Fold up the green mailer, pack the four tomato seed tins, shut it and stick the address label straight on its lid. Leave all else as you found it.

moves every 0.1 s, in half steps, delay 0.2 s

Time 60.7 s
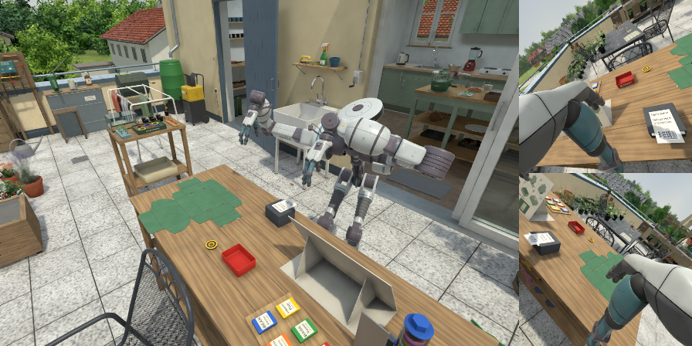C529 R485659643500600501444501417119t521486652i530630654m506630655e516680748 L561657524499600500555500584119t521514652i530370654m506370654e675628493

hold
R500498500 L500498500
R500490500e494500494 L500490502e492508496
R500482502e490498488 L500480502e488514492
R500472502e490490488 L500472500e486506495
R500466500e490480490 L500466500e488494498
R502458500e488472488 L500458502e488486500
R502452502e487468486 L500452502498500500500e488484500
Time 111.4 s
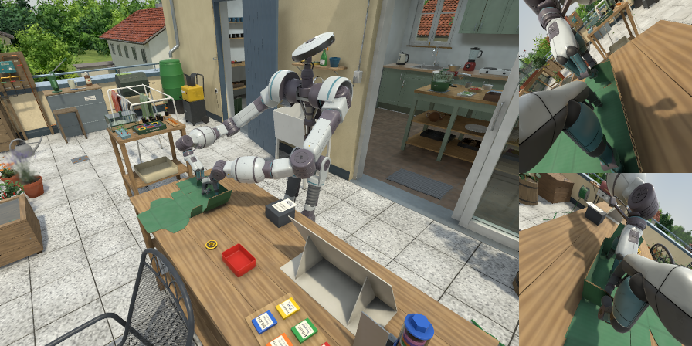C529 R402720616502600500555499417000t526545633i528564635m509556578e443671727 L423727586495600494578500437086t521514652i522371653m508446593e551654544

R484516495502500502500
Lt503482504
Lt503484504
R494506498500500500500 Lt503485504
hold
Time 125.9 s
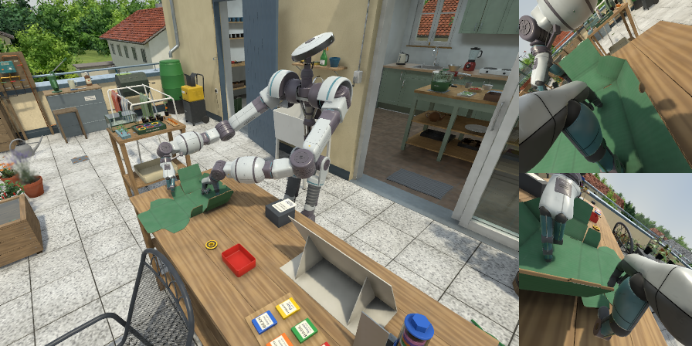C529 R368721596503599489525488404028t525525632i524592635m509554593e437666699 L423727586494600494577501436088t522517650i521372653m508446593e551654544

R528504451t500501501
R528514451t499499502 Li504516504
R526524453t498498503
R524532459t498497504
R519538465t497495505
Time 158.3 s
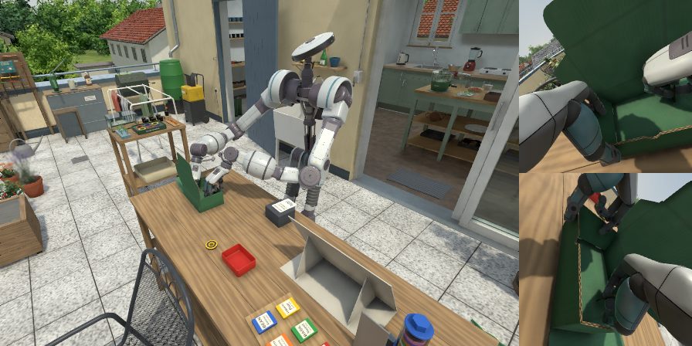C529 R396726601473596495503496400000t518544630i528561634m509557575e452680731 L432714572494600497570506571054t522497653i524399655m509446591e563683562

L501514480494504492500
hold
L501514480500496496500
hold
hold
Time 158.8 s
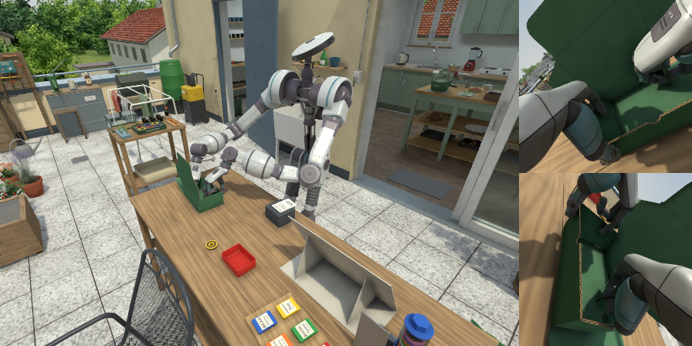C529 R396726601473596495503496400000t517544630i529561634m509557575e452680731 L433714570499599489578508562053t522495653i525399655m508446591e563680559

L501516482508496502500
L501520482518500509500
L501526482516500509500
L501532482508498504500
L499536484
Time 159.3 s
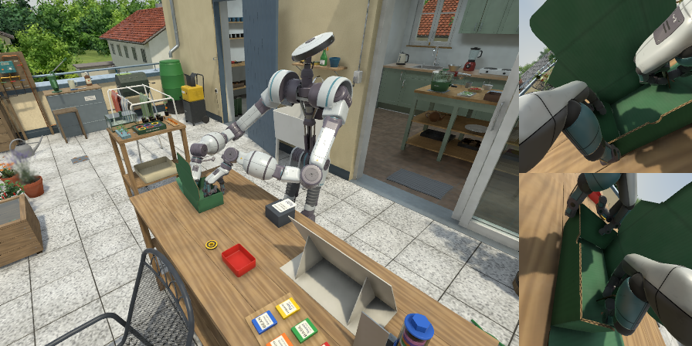C529 R396726601473596495503496400000t517544630i529561634m509557575e452680731 L433714570495600495579507561053t522495653i524398655m508446591e566682559

L499538486
L499536484502494496500
L499540484
hold
hold
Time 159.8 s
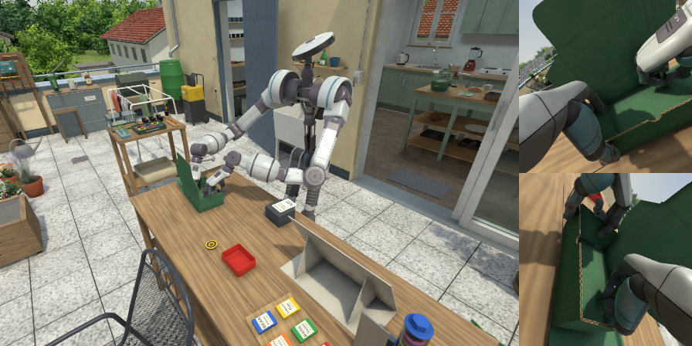C529 R396726601473596495503496400000t517544630i528561634m509557575e452680731 L433717570491600498579509560055t521496653i525396655m509446591e569683559

hold
L499544484502496490500
L501546484498496488500
R500546502 L501550484496494488500
R498532500 L501552484498494488500
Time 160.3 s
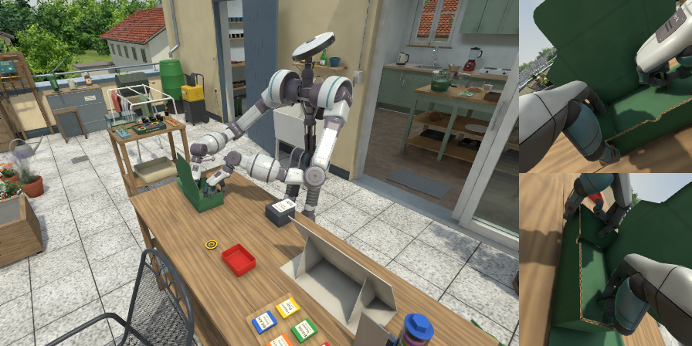C529 R396726601473596496503496400000t517544630i528561634m509557575e452680731 L433717570491599495579510560055t521496653i525396655m509446591e568683560

R496518498 L501554484497494486500
R494506496 L501556482497496486500
R494504494 L503556482502496488500
R494504494
hold
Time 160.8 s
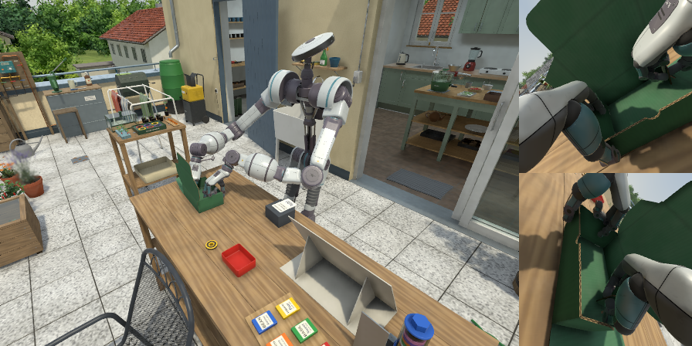C529 R396726602474597496503497400000t518544631i528562635m509556577e451679731 L432718569495599486579512560057t521498653i523395655m509446590e566683560

L505548486
hold
Lt501493501i500501500m500500501
Lm500500499
Lt501492501m500500498
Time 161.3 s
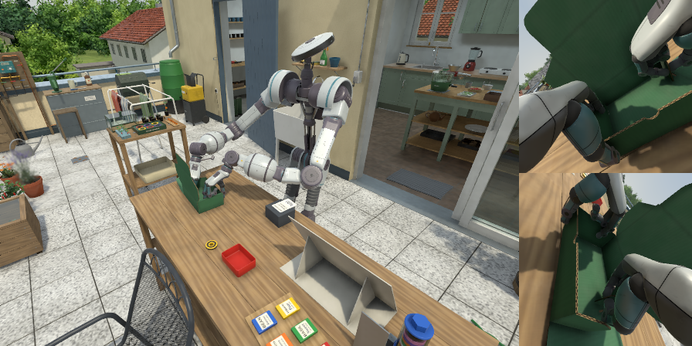C529 R396725601475597495503496400000t519544632i528562635m509556578e451679731 L432718568496599486579512560058t520498653i522393655m509446590e566683560

Lt502491501i500503500m500500497
Lt502489501i500504500m500500496
Rt507518491i503486490 Li500503500
Lt501491501i499500500m500500496
Lt501492501i499498500
Lt501493500i499497500m500502498
L506550494504498490500m500502500e498502502
L506550494497496486500i499497500m500502501
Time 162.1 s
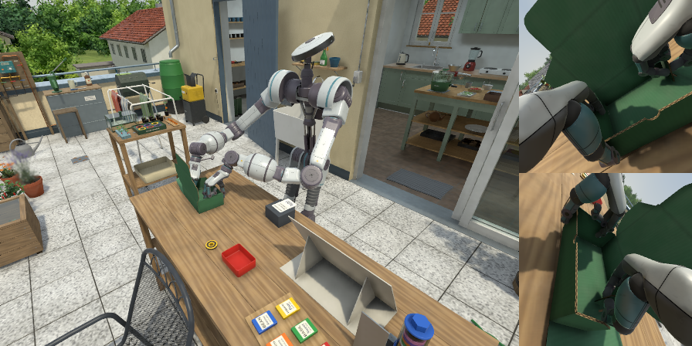C529 R396725601475597495503496400000t519544632i528562635m509556578e451679731 L432718568496599486579512560059t520499653i522397655m508443587e566683560

L506550494493496482500t501494501i499497500m500502501
L506548492491496480500m500502501
L506546490491496482500i499498500m500501501
L505542486491496482500t501494501i500501500
L507536484495496486500t501490501i500505500m500500498
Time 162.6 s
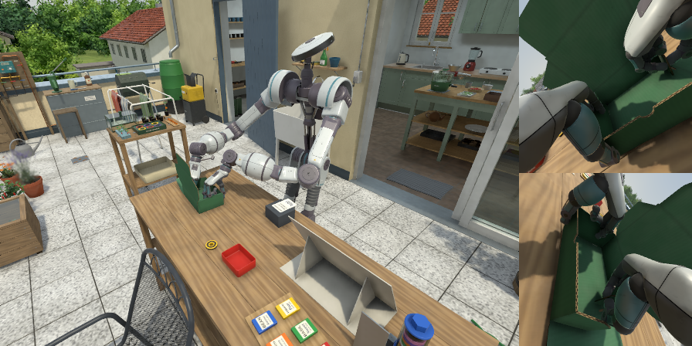C529 R396725601475597495503496400000t519544632i528562635m509556578e451679731 L432719569502597478579512560058t520498653i522394655m508445589e562681561

Lt501488500i500508500m500500496
Lt501491500
Lm501500496
Lt501496500i500499500m501500496
Lt501495499i500501499
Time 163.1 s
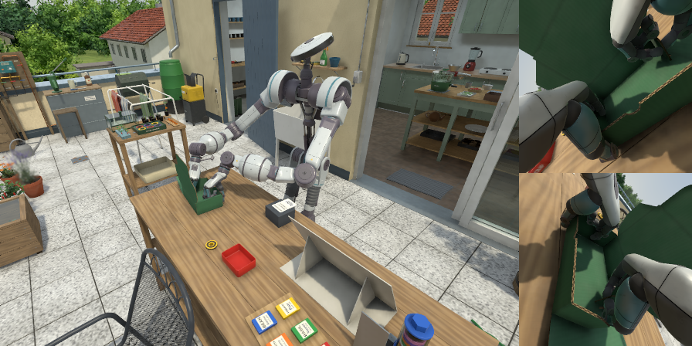C529 R396725600474597495503496400000t519544632i528562635m509556578e451679731 L433723567510596472580509559046t521490654i522400655m508445587e559680561

Lt501497499m500500499
Lt501498500i499500500m500501502
R500522504 Lm500501503
R500534504 Lm500501504
R498544504 Lt500498500i500501500m500500503
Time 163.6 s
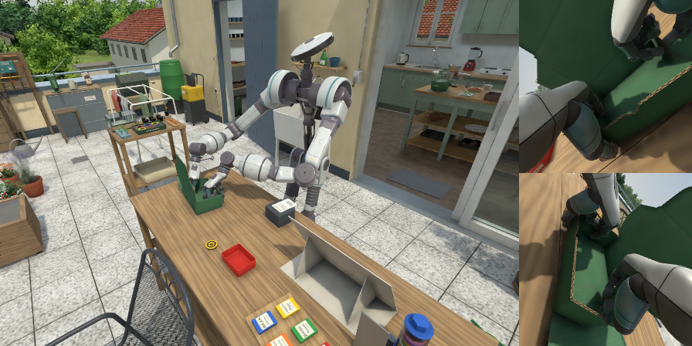C529 R396725600474597495503496400000t519544632i528562635m509556578e451679731 L433723567510596473580509560043t521487653i522401655m509446586e559680562

R496552504 Lm500500503
R496554504 L502512494498498498500t500507500i500491500
L504514490496498496500t500502500i500496500m500500503
L503516486496500496500t500504500i500493499m500500504
L501514484496498496500t500505500i499492499m500500504
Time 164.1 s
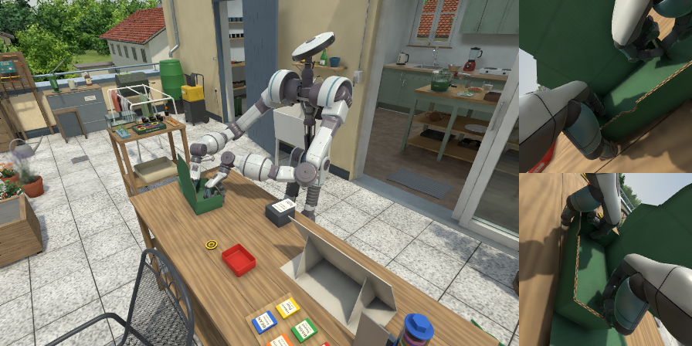C529 R396726600473596495503495400000t519543632i529561633m509557576e451679731 L434723567511595472580509560047t521489653i522397655m508446590e559680562

Li499492499
R494506496500500500500 L494506496502500500500i499494500
Li499495500m501499501
R494508494 Lm501499500
Li500500499
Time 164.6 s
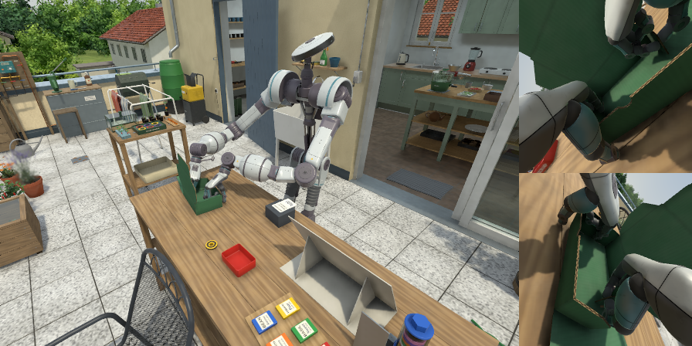C529 R396726600473596496503496400000t519543632i529561634m509556577e451679731 L434725567512594469581509558057t521494653i521387654m508445595e559681562

Li500501500m500500499
R500512504 Li500502500
R502530508502502496500 L504504492500498498500i500503501m500501499
R507546514502502494500 L505504486498496498500m500501499
R507548516 L506506488i500503500
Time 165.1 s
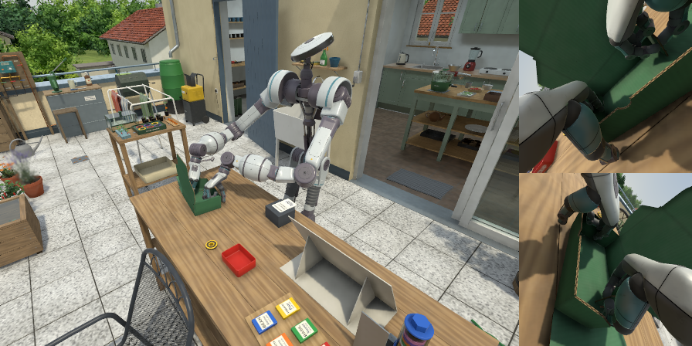C529 R395726600473596495503495400000t519544632i529561634m509556577e451679731 L434724566512594469581509559057t521494653i522388654m509445594e559680561

hold
R504548508 Li499502500
Lm500500499
hold
hold
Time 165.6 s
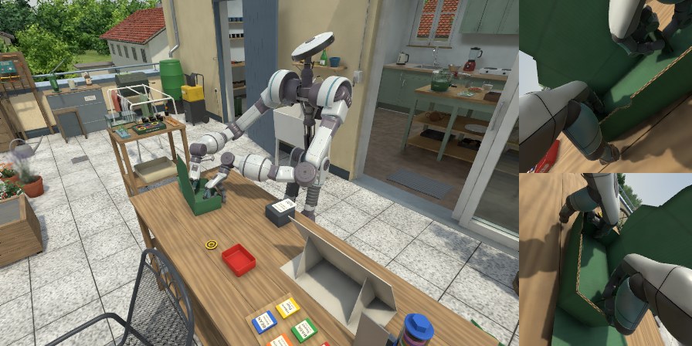C529 R395726601473596495503496400000t517544632i529561634m509557576e451679731 L435724565512594468581509559056t521494653i522390655m508446593e559679561

hold
hold
L495490486504502498500m501501499
L489476480506508496500i499502500
L485466477508506500500
L485466479512502508500m501500501
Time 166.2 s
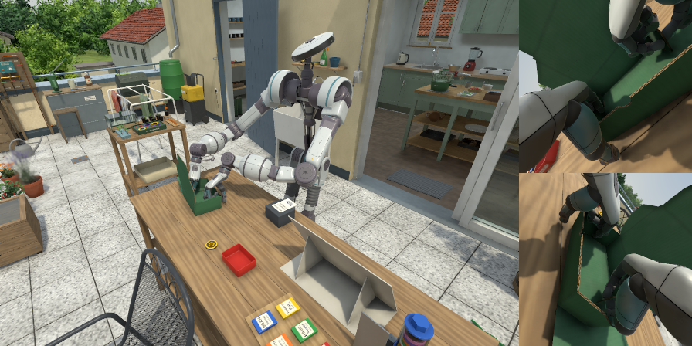C529 R396726601473596495503496400000t516544631i529561634m509557576e451679731 L435723565512594469581508558056t521494653i522390655m508446592e559679561

L487474478523498513500i500499500e521494483
L489482476529498519500m500499501
L491496480531498521500
L495508484529500519500i499498499
L496506490518500511500
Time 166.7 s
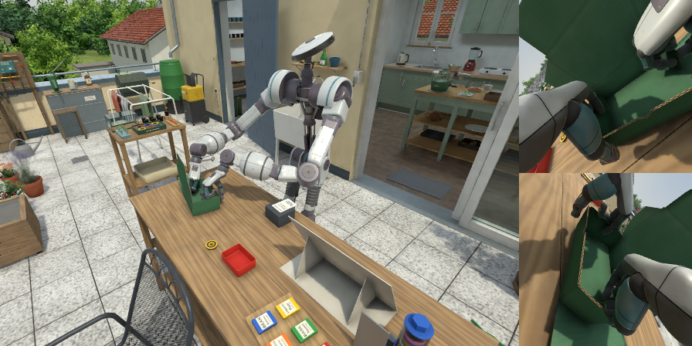C529 R396726601473596495503496400000t516543631i529561633m509557576e451679731 L432716561503599485583506555054t521494653i522392655m509446593e564678556

Li498497499
Li498496500
hold
Li499496500
L496504494500500500500t500502500i499494500
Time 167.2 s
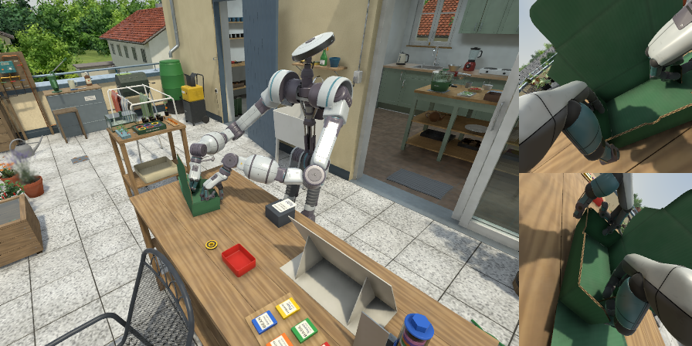C529 R396726601473596495503496400000t516543631i529560633m509557576e451679731 L431716561496600495583506556055t521494653i521391654m509446593e568680556

R502548506 L496502492502504500500t500505500i499490499
R500552506 L494502490502506502500t500509500i499486499
R500556506 L490502488504504502500t500510500i499484498
R500558506 L486506489i499487498
L479506487504500502500i499491498
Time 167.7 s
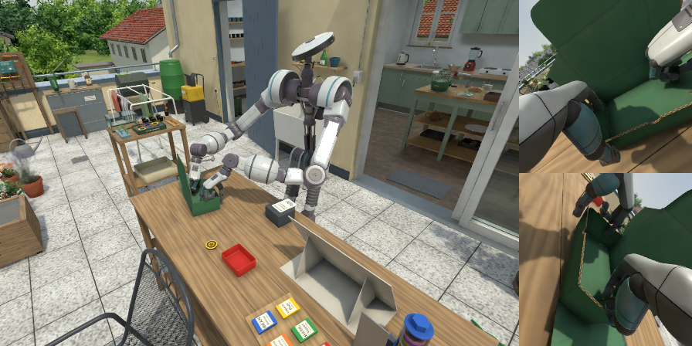C529 R396726601473596495503496400000t516543631i529560633m509557576e451679731 L431716560494600496584507553064t521499653i521383655m509446593e569679555

L479506487506500502500
R500558508 L479506487i498498499
L481504487504500500500i498500500
L481504485504500502500i498501500
L483504483504500502500i499501500
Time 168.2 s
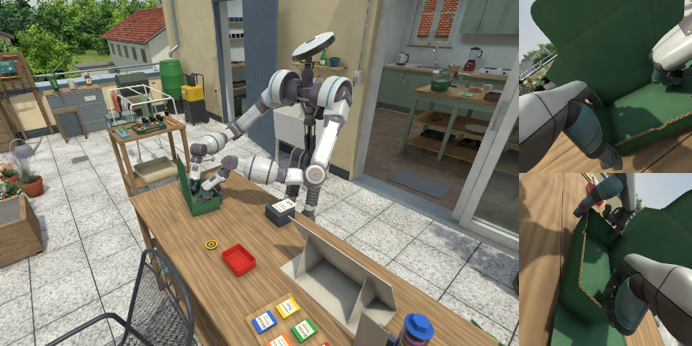C529 R396726601473596495503496400000t516543631i529560633m509557576e451679731 L428716559493600501585506552079t521508653i522372653m509446593e567679555

L489506482t500496501i499503501
L493508482t501492502i500507502m500500498
L497512482t500490502i499509502m500501496
L497518482t500490502i499509502
L497524484m500500496
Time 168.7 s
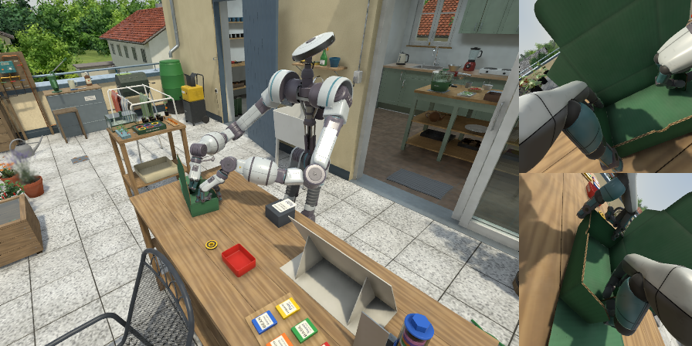C529 R396726601473596495503496400000t516543631i529560633m509557576e451679731 L427716557491600503586506551076t522508653i524377655m509446592e567678555

L497526486m500500496
Lt498493501i497504500m500500496
Lt499494501i497502500m500500496
Lt499495501m500500496
Lt499498501i497500500
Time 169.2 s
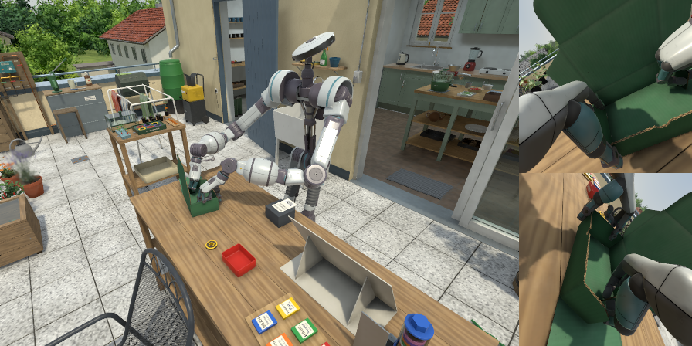C529 R396726601473596495503496400000t516543631i529560633m509557576e451679731 L427717556491600503586506551070t523505654i525382656m509446585e568679555

L495520486t499499500i497499499m500499499
L496524488500496496500t499497501m500499502
L496530488498496496500t499492501i497503500m500499501
L496534490498496494500t499489502i497505501m500499500
R502554504 L496540490498496494500t499487502i497506501m500499498e496502502
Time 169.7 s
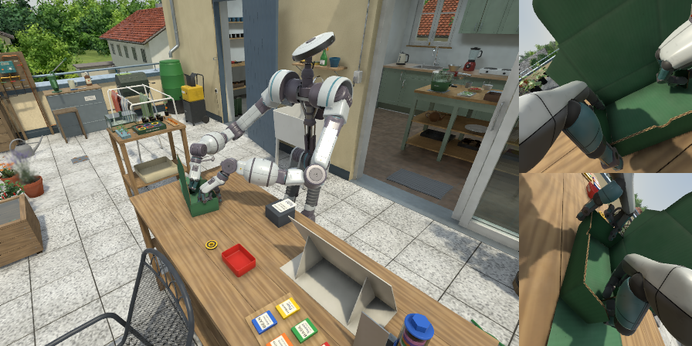C529 R396726601473596495503496400000t516543631i529560633m509557576e451679731 L427718556491600502586507551073t523507653i525382656m509446582e568679555

R500542504 L496546490498496494500t499490502i497504500m500499497
R498526502 L496550490i497503500
R496512500 L496556492500496492500t500492502i497501500
R496502498 L498558494
R496502498 L500558494
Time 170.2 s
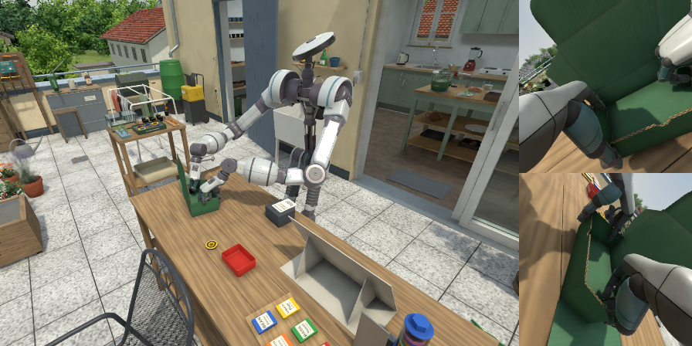C529 R396726601474596496503497400000t515544631i529560634m509557576e451679731 L426718556490600498586509551070t522506654i525386657m509444580e567678555

Lt500489502i496500500m499500499
R494504496 Lt500488502i496501500
hold
L500558496
Lt500490502
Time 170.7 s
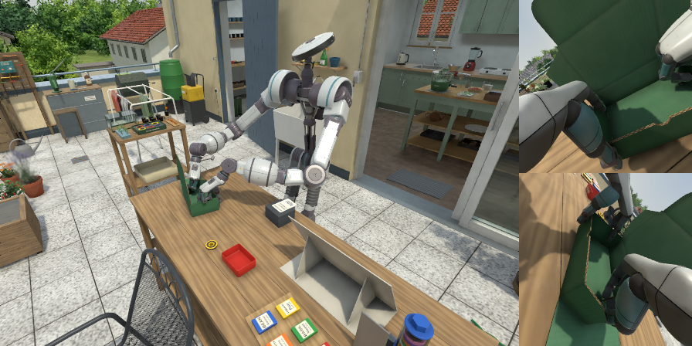C529 R396726601474597495503496400000t515544632i529561635m509556578e451679731 L426718555490599497586510551070t521506654i526387658m509444579e568679555

R496512498 Li496499499
R496526498 Lt500491502
R496540498 L502552496506498490500
R496554498 L504534496512498494500t500490502
R494560500 L506518496514496495500t500489502i496500500
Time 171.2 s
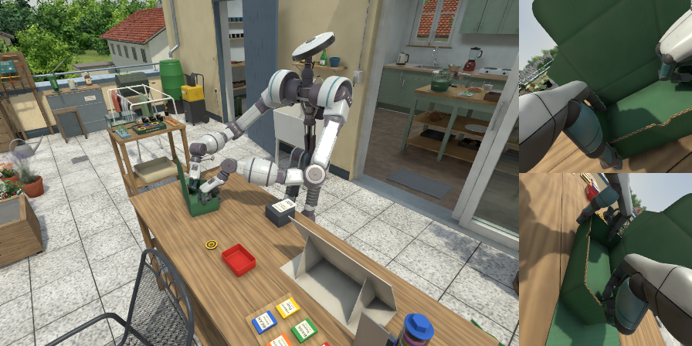C529 R396726601474596494503495400000t515544632i529560634m509557577e451679731 L426718555490599498586510551070t521506654i526388658m509444579e568678555

R494560502 L504510496
L500506494500498492500
L496504494492498490500
L494506496488496490500
L494512494
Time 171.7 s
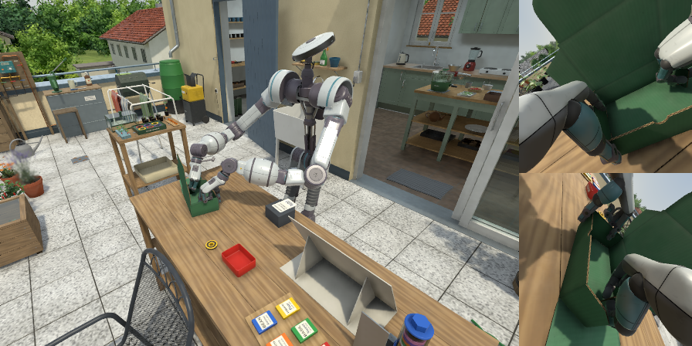C529 R396726600473596495502496400000t515543631i529560632m509557575e451679731 L428718556492600501586506551064t522499655i526386657m509444579e568679554

L494516492t500497500
L496516492
Lt500498500i496501499
Li496500499
Lt500499500i496499499
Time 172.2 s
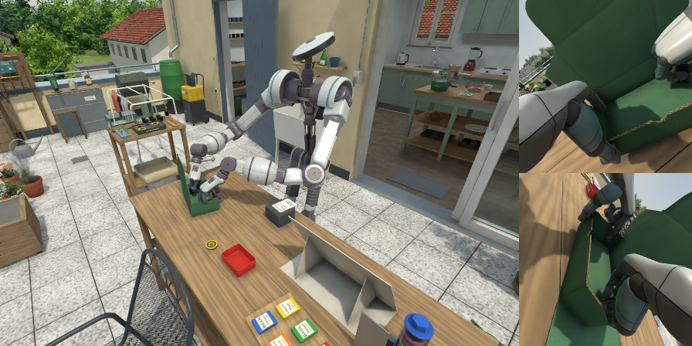C529 R396727600473596495502496400000t515543631i529560632m509556575e451679731 L428718556494600496586507551063t521499655i526386657m509444579e566678555

L494514494498496496500t500502500i496497499m500500501
L492510496494496494500t500503499i495496498m500501503
L490508498494496494500t500503499i495495498m500501505
L490510496i495495498m500501506
L492516494t501503500i496495499m500500505
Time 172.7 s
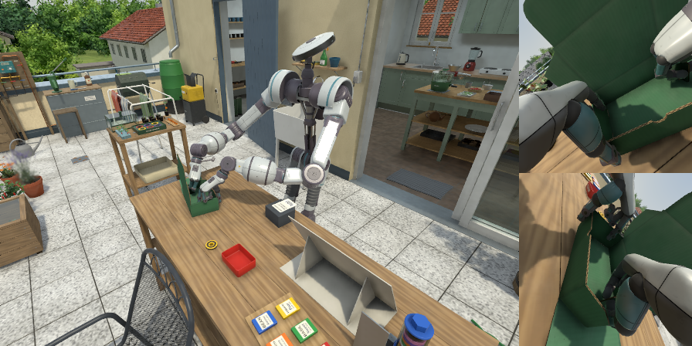C529 R396727600473596495502496400000t515543631i529560632m509556575e451679731 L428718556496600494586507551066t521502654i526385656m509445581e565678555

L492524494t501500500i496496499m500500505
R494556504 L492534494m499500505e500502502
R496542504 L492544492
R496530504 L492554492t500499500m499499505
R498516502 L494562492i496495498
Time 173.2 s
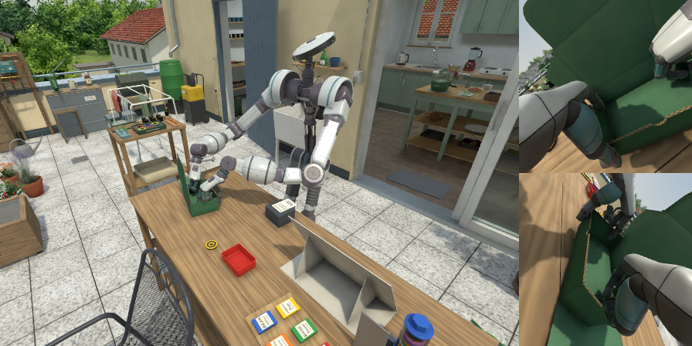C529 R396726601473596495502496400000t515543631i529560633m509557575e451679731 L427718557494600493585509551067t521504653i525385656m509447585e565678555

R498506502 L494566494
Lm499498506
L496566494
R496508496
hold
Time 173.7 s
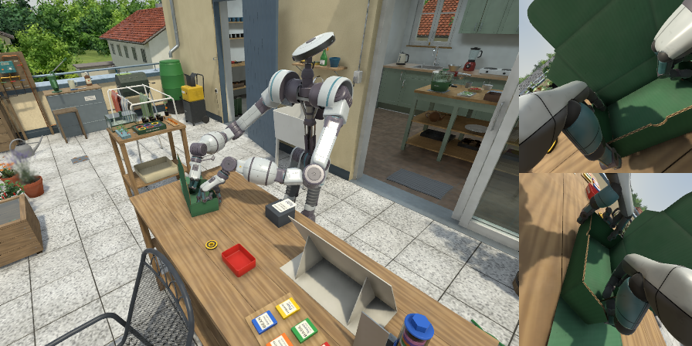C529 R396726602474596495503496400000t516544632i529561635m509556578e451679732 L427718556491599490585513551067t521505653i526387656m509448585e567679555

hold
Lt501499501i497493499m499499504
L498568494t501501500i497490498
L498568492t501505500i497487498
Lt501506500i497486497
Lt501504499i497485496m500498505
Lt501501500i496487496m500498507
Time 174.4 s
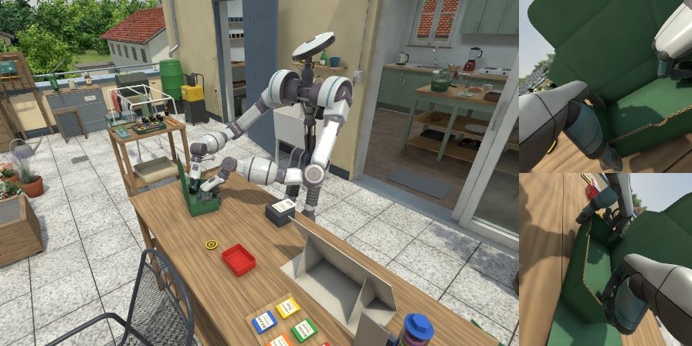C529 R396726602474596495503496400000t516544632i529561635m509556578e451679732 L427718556491599490585513551077t521513652i527381656m509448585e567679555

Li496487495m499498507
Lt501499500i495488495m499497509
L498568492507498486500t501498501i494490496m499497509
Rt510517492i503486489 Lt501498501i493489495m499496510
Li492489495m499496511
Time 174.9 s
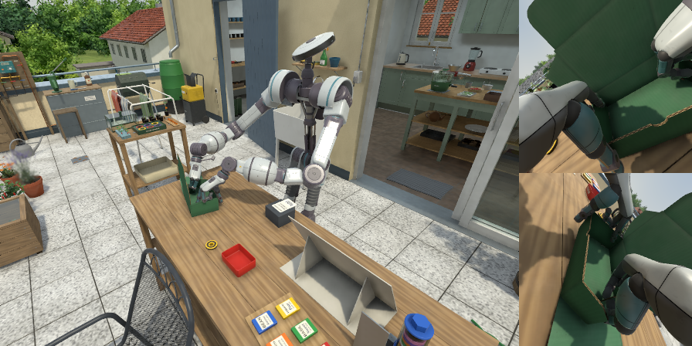C529 R396726602474596495503496400000t516544632i529561635m509556578e451679732 L427718556491599490585513551082t521514652i527375655m509449585e567679555

L498570492t501497501m498495512
Lt501496501i491491495m498495512
L496572490t501498500i489492495m498493515
Lt500494502i494499499m499496509
L496574490t499491503i494504501m500497505
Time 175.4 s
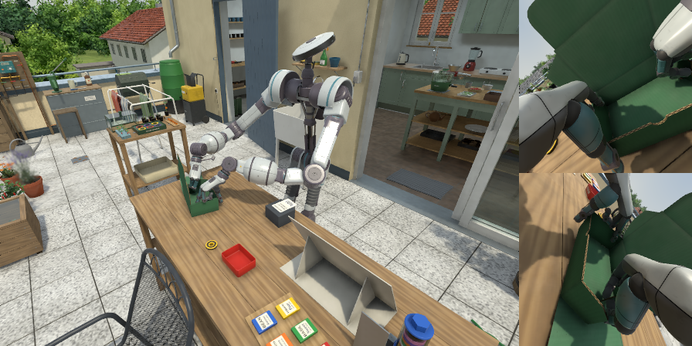C529 R396726602474596495503496400000t516544633i529561635m509556578e451679732 L427718556491599490586513550082t522512652i527371654m508448586e567679555

Lt500492502m501499498
Lt501495502i497501500m500500497
Lt502495502i497499500
Rt510516493i503487490 L504570488i497498499m500501499
Rt504507497i501494496 L504544490t502494502m500501500
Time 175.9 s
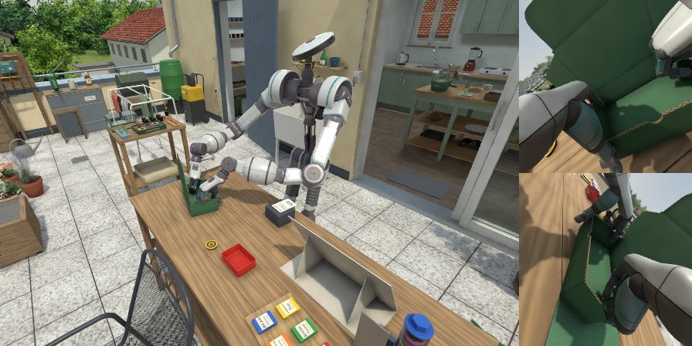C529 R396726602474597495503495400000t515544633i529561635m509556578e451679732 L426719556491599489586513549085t519514651i524374654m509444588e566678555

R494506496t500499500i501500500m500500501 L506510490m500501501
Ri500501500m500500501 L500496512514494489500i497498499m500501501
L492494544516492493500t500503500i497500500m500501501e479500517
R500504498t501500500i499502501 L488498560522490499500e481506527
R502500504t501498500i500502501 L494510548530488503500t501503499i500499500m500500504
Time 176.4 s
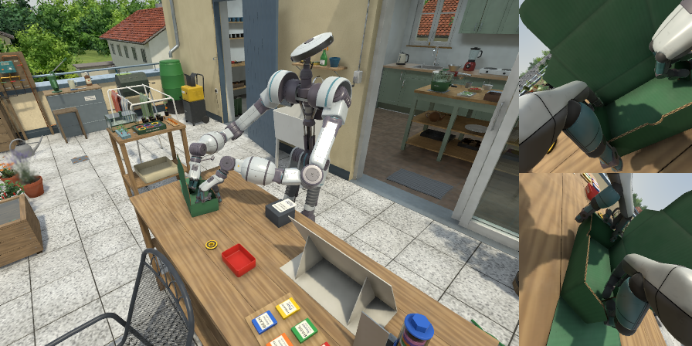C529 R396726601474597496503496400000t514542633i529561635m509556578e450679732 L426717559496600495585507552080t521509653i522372653m509445589e564679556

R506474506t502494500i499507501m500499502 L497520530534488503500
R510438506t505492500i498513500m500499507 L499526524536488503500t500501500
R507414514t506491502i498515500m500498509 L497538522532488505500
R501414530t506491502i498514500m499499509 L499554520526490505500
R492426552t504494500i499509500m499500507 L501562516516494501500
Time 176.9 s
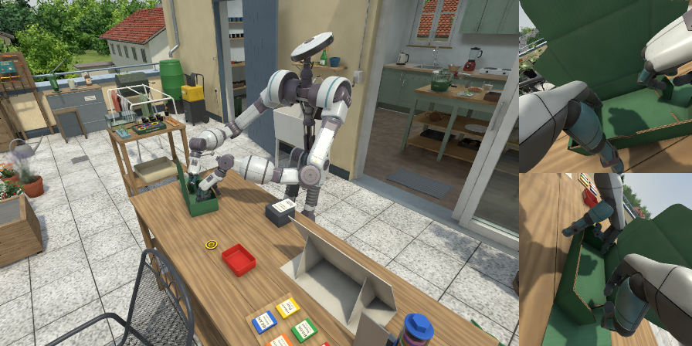C529 R396712602474596495502495400010t520534633i527575635m509554585e448674734 L423719569490597521579494561082t521512652i522373654m509445593e564683562

R481434569t502498499e488460555 L502550508
R484460555t501501499 L500538502502500500500
R493490526t501502500m500500501 L504540502
Rt501503500 L504540502
hold
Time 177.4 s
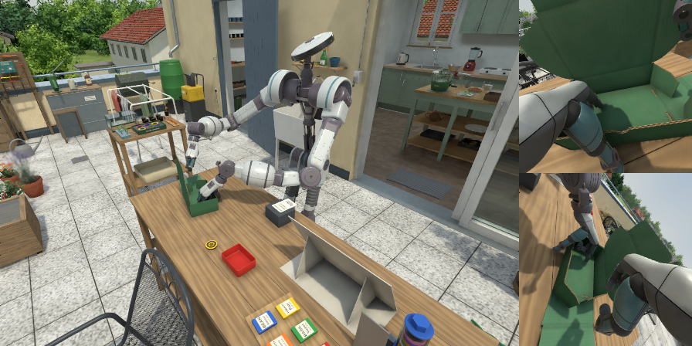C529 R394696614474597495502495400018t524530633i526583636m508554592e445666744 L423727572487595527578493562084t521514652i522373653m509445593e565686566

hold
hold
Li499499499
L500532498
hold
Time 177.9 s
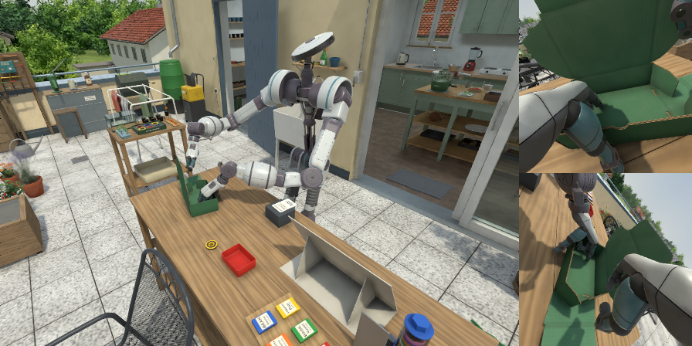C529 R394697614475597495502496400016t524532633i526583636m508554592e445666744 L423727572484595525578496563084t521513652i522372653m509445593e567688566

R496504498 Li499498499
hold
hold
Li498497498
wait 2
Rt500496506i499507508m500500508 Li499496498
Rt500482517i500523518m499510533
Rt501466519i501537517m497541555
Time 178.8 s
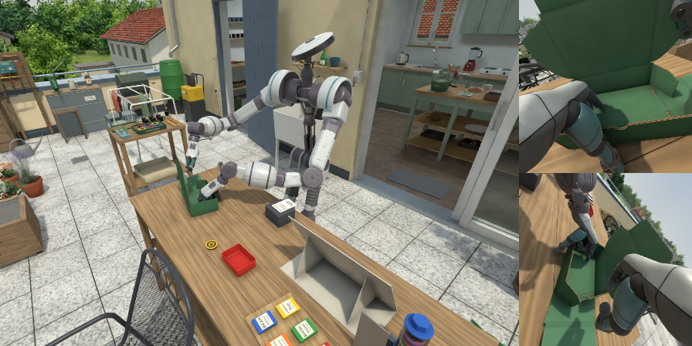C529 R394697614475597496502496400017t524532634i526584636m508554593e445666744 L423727572484595525578496563083t521513652i521373654m509445593e567688566

Rt499465511i504531508m498567549 Lt501499500
Rt498474501i503519499m499557524 Li499496498
Rt497487498i503508498m500533505
Rm500515499 Lt500501500
hold
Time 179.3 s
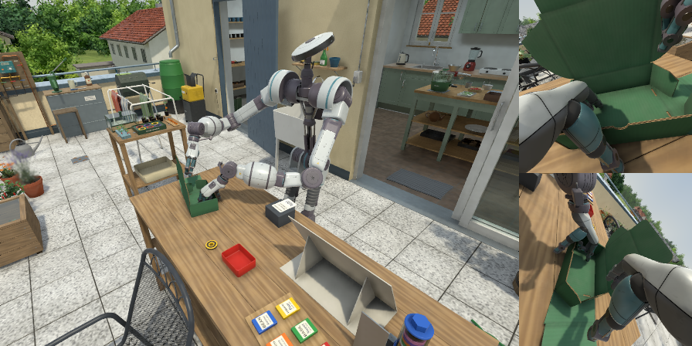C529 R394697614475597496502496400107t524492653i528625654m506615655e445666744 L423728572484595525578496563082t522512652i522373653m509445593e567688566

Ri501501500 Li499495497
Li499494497
Li499494497
Li499493497
hold
Li499493496
Li499492496
Li499492496
Li499492496
Li499492496
